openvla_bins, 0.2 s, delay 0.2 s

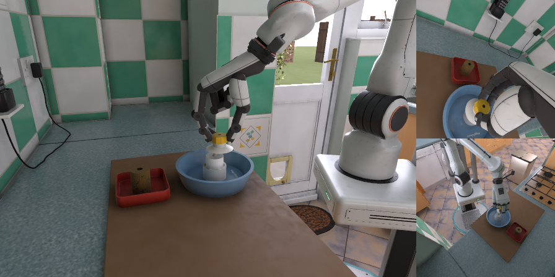R 30 -12 659, 0 94 33, -96 -10 28, 26, tips 22 44 175, 34 92 178, 9 91 177, -14 61 80, -31 60 72. Base. Camera 375, 0 -93 -36

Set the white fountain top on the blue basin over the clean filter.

127 130 130 128 128 128 21 128 128 128 128 128 128 128 128 128 128 128 128 128 128 128 128 128 128
